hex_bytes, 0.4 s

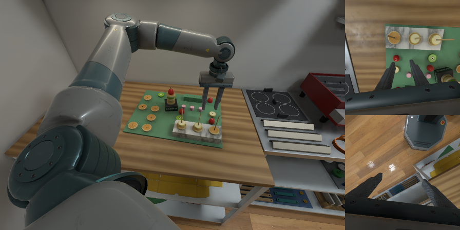R 463 341 19, 0 100 0, -68 0 73, 128. L 172 458 528, -1 100 -1, -100 -1 1, 46. Base. Head 47 44. Camera 579, 0 70 72, 100 0 0

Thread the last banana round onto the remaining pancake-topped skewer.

8008008008008008000005FF673A258067EF7FFA42800800800800800
